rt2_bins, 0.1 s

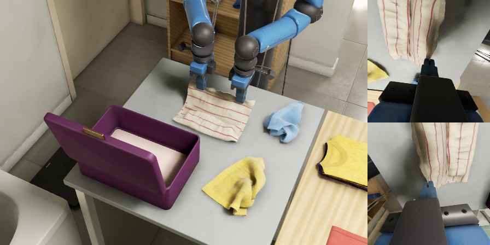R 358 -16 84, 0 0 -100, 100 5 0, 2. L 349 135 84, 0 0 -100, -100 -5 0, 2. Base. Camera 1448 541 1225, -58 -34 -74, -50 87 0

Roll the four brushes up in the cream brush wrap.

0 131 128 131 128 128 128 247 130 128 131 128 128 128 247 128 128 128
